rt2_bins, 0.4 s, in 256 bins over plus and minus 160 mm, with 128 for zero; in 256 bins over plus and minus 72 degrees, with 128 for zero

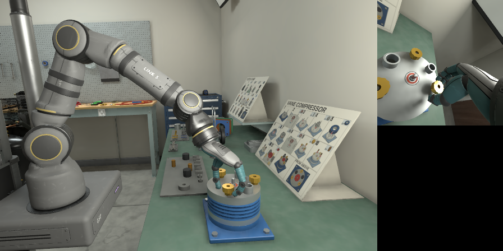R 503 -83 117, -2 1 -100, 76 -65 -2, 35, tips 13 15 105, 20 63 105, 5 63 105. Base. Camera 407 -560 368, 2 98 -20, 100 -3 -4

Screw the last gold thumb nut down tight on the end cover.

0 128 128 128 127 129 174 143 128 128 128 128 128 128 128 128 128 128 128 128
